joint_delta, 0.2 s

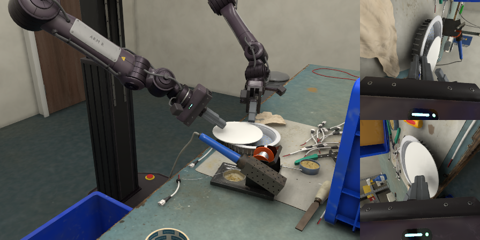R joints 17 48 -77 94 18 -15 -41, 463 -123 64, 71 41 -57, -50 -29 -82, 0. L joints 28 24 -62 56 -26 22 -71, 505 5 37, 30 -84 -46, 16 -43 89, 4. Torso joints 859. Camera 853 -907 471, -51 75 -41, 83 56 -1

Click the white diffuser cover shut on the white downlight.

R497490498485505508497500 L501500499501499494502496
